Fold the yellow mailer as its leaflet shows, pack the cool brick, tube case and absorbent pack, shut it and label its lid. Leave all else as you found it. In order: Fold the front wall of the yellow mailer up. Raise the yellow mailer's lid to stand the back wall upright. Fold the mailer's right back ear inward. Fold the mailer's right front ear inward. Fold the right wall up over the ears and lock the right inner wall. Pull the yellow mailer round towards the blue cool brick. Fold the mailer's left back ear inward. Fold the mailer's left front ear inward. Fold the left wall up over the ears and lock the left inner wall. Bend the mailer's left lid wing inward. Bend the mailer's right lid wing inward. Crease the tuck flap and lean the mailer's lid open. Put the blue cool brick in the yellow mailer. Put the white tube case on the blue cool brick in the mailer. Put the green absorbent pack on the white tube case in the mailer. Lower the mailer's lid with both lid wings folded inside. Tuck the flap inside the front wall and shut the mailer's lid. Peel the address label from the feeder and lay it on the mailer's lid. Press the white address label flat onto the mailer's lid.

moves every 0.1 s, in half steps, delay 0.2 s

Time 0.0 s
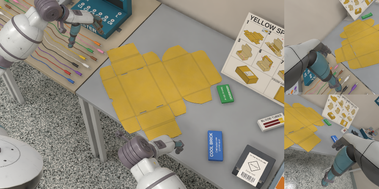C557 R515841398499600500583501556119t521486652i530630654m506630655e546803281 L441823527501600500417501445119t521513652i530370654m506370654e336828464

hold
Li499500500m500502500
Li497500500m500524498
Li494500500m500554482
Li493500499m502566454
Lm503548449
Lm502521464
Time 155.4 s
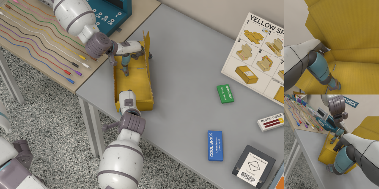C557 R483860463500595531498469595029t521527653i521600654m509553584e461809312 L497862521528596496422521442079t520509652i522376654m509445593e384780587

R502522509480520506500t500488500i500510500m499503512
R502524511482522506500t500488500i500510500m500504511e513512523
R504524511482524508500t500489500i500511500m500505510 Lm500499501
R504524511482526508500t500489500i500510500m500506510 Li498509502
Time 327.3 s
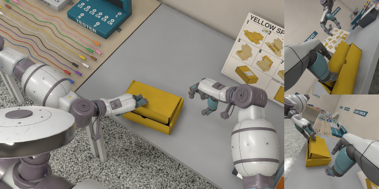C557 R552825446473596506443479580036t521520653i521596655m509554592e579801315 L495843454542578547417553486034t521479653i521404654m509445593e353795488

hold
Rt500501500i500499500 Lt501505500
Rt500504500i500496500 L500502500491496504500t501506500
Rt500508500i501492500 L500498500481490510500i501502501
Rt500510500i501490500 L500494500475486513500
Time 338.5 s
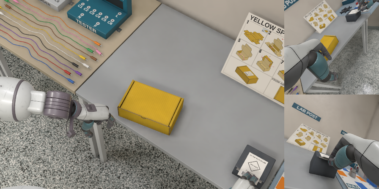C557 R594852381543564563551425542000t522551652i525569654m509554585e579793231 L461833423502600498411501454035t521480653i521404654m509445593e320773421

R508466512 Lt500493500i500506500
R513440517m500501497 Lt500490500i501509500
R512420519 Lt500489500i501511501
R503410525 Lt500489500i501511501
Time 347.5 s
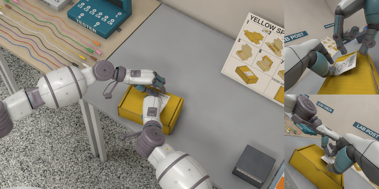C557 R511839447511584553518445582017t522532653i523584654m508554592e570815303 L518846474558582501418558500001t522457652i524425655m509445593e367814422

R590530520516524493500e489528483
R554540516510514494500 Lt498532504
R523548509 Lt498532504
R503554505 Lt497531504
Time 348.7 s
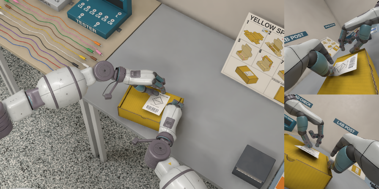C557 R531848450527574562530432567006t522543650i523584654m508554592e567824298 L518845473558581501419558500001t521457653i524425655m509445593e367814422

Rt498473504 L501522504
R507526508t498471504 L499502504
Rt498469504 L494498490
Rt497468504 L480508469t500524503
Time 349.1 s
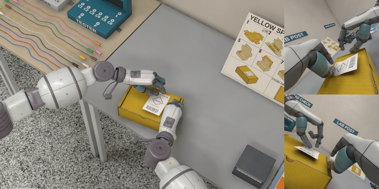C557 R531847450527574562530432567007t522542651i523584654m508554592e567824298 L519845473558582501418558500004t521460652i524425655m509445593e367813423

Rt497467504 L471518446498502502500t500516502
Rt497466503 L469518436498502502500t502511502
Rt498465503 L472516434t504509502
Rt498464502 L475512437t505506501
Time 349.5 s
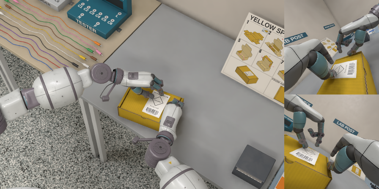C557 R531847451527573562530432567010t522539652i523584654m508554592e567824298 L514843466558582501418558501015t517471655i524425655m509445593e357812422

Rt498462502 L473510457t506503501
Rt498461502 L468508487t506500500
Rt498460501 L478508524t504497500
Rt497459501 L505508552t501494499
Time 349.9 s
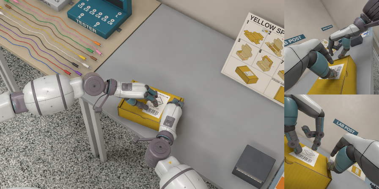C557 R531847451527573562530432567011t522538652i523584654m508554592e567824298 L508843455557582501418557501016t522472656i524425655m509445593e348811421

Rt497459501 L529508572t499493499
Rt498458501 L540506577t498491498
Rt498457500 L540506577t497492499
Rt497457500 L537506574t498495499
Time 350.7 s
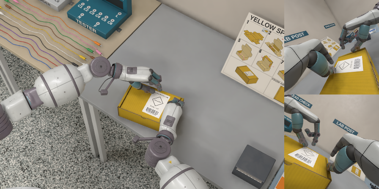C557 R532846451528573562530432567014t522535652i523584654m508554592e567824298 L517844477557582499418557501003t522458653i524425655m509445593e370816421

Rt498459500 L478508434
Rt497460500 L462508430
Rt497461500 L464508431
Rt498462501 L470506434
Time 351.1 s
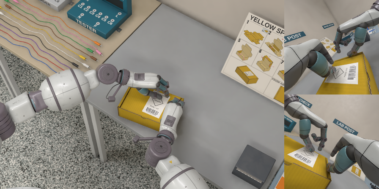C557 R532846451527573562531432567014t522535652i523584654m508554592e567824299 L521845467557582500418557501002t522458653i524425655m509445593e366816421

Rt499463501 L488510444
Rt499464501 L514510464
Rt499465501 L535510498
Rt499464501 L540508540
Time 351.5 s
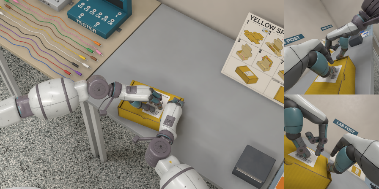C557 R532846451527573562530432567013t522536652i523584654m508554592e567824298 L515846452557582500418557501002t522458653i524425655m509445593e355816420

L539508566
Rt498463502 L538508578
L538508578t499502501
L537508574t498503501
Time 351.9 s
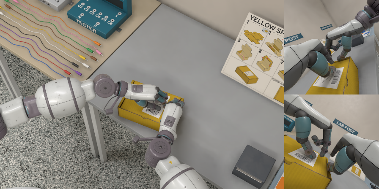C557 R532847451527574562531432567013t523536651i523584654m508554592e567824298 L522846459557582499418557501000t522456652i524425655m509445593e366819420

Rt498463502 L529508556t498504502
L515510532t497506502
Rt498462501 L505510513
Lt497508501
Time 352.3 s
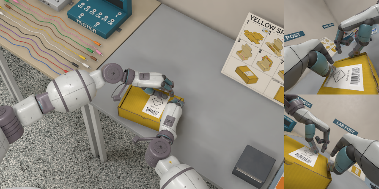C557 R532846451527573562530432567013t522536651i523584654m508554592e567824299 L528846471557582499418557501000t523454653i524425655m509445593e377819420

Lt496509501
Rt498461502 Lt496509501
Lt496510502
Rt498462502 L501510504t496510502
Rt497463501 Lt496510502
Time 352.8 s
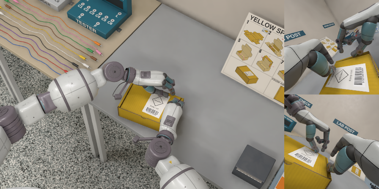C557 R532846451527573562531432567014t522535651i523584654m508554592e567824299 L528846472557582499418557501000t523455652i524425655m509445593e377819420

Rt497462501 Lt496511502
Lt496511502
hold
Rt497461501 Lt496512502
hold
Rt497460501 Lt496512502
Lt496512502
Lt496512502
Rt497459501 Lt496513502
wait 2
Rt496459500
Lt496513503
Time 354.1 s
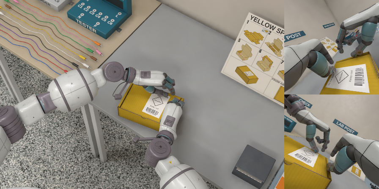C557 R532846451527573562530432566014t522535652i523584654m508554592e567824298 L528845472557582499418557501002t521458653i524425655m509445593e377819420

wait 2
Rt497461501
Rt497462501
Lt497514502
Rt497463501
hold
R504534501t498456499i499507500
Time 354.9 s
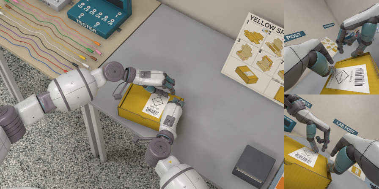C557 R532846451527573562531432567014t522535652i523584654m508554592e567824299 L528845472557582499418557501002t521458654i524425655m509445593e377819420

R503518503t498452498i498510500e504496499 L501514504t497518501i500497500
R503498503500500500500t499450498i499511500e506490501 L499510504t497523500i499493499
R502490502t501456498i499506500e506490499 L499506504t498527500i499490500
R500488500t498463497e504492499 L497500503t498531500i499489500
R500480498t500475497e506488501 L498484502t498532499i498489500
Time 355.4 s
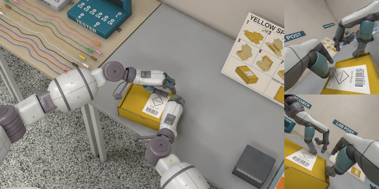C557 R532842452528573563531431566039t523516653i522596654m508554592e568822299 L528844472557582499418557500012t521465652i523419655m509445593e377819420

R501470494t502484497e511482498 L493468503t499533498i499489499
R506462462496496501500t502494498e528466467 L469466501500498502500t500527498i499491500e458472513
R509458422491490504500t499513501e544450430 L435472498502494502500t501513498e422474511
R512460398489488504500t498521502e549440408 L399474494502490502500t501489502e386474505
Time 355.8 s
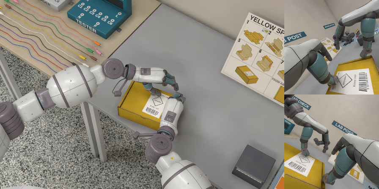C557 R532836449527574562530433567061t524494651i521596654m508554592e571818298 L526839472557582500418557500053t520499651i522406654m509445593e374815422

R507464405489488504500t497520502 L377472491502488502500t501484503e367470497
R503478441t499514501 L368470495500486502500t501483503e361462490
R501494478 L367476497497488503500t501488501e365460482
L371480498497488503500
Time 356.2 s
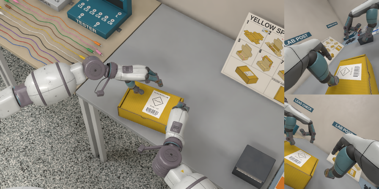C557 R534829432521578559526437573038t521516653i521596654m508554592e579807282 L503833471555583506417555494043t521488654i522404655m509445593e348808422

L378480497499488504500t500496499
R502502500498500500500 L399480494499490504500
L424482493499494504500
L460492497
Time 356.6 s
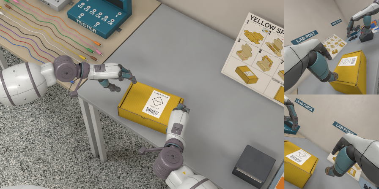C557 R534830432520578559527438574035t522520653i521596654m508554592e579807282 L481829471553584510417554487036t521481653i522404655m509445593e329802418

L485500501
hold
hold
hold
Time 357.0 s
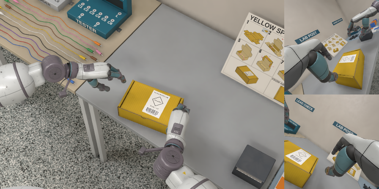C557 R534830432521579558526438574035t522520653i521596654m508554592e579807282 L474827471552585510416553485036t521481653i522404655m509445593e320799415

hold
hold
R499500496
hold
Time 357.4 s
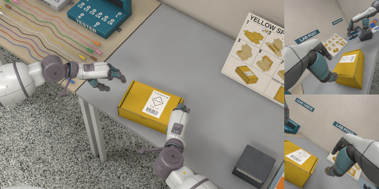C557 R534829431521579558526438574035t522520653i521596654m508554592e579807282 L474827471552585510416553485036t521481653i522404655m509445593e320799415

R499500496 L500502500
hold
hold
hold
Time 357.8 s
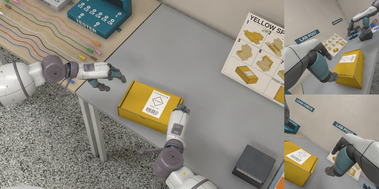C557 R534829431521579558526438574035t522520653i521596654m508554592e579807282 L474827471552585510416553485036t521481653i522404655m509445593e320799415

hold
hold
hold
hold
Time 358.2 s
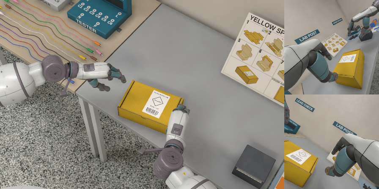C557 R534829431521579558526438574035t522520653i521596654m508554592e579807282 L474827471552585510416553485036t521481653i522404655m509445593e320799415

hold
hold
hold
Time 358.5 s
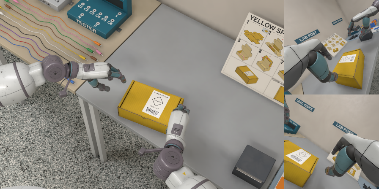C557 R534829431521579558526438574035t522520653i521596654m508554592e579807282 L474827471552585510416553485036t521481653i522404655m509445593e320799415

hold
hold
hold
hold
hold
hold
L500500500500498500500
done
